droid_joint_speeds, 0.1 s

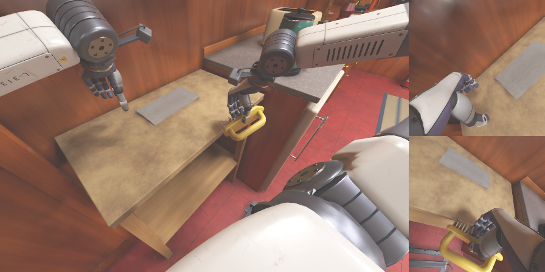R joints 20 126 -20 133 99 -50 42, 368 -385 611, -20 0 -98, 97 -11 -20, 31, tips 15 22 124, 22 68 126, 4 68 126, -13 67 122, -28 65 109. L joints 106 5 -85 84 -113 92 -99, 573 -86 689, 3 0 -100, -100 -5 -3, 70, tips 15 -4 124, 21 -89 125, 4 -90 125, -12 -90 121, -28 -92 108. Torso joints 552. Base. Camera 114 -48 946, 55 -41 -73, -60 -80 0

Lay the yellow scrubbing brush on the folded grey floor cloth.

[-0.86, -0.04, 1.05, -0.47, 0.27, 0.06, -0.20, 0.84, 0.000, 0.000, 0.000, 0.000, 0.000, 0.000, 0.000, 0.000, 0.000, 0.000, 0.000, 0.000, 0.000, 0.000, 0.000, 0.01, 0.01, 0.01, 0.01, 0.01, 0.01, -0.01, 0.27, 0.000, 0.000, 0.000, 0.000, 0.000, 0.000, 0.000, 0.000, 0.000, 0.000, 0.000, 0.000, 0.000, 0.000, 0.000, -0.007, 0.000, 0.000, 0.00]
